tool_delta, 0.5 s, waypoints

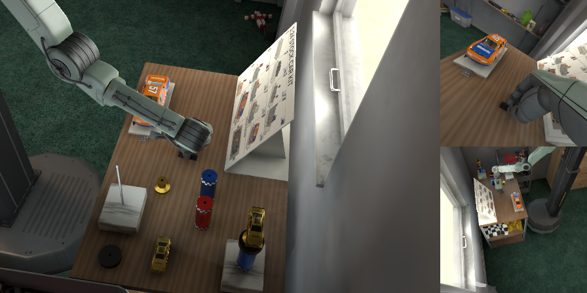R -3 1049 832, -8 100 2, 24 0 97, 0, tips 19 48 148, 28 63 149, 8 64 149, -13 49 76. Camera 1850, 7 77 63, 100 -9 0

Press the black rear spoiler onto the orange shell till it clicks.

R523536452500501501500t507542476i497478489m498479488r500501495
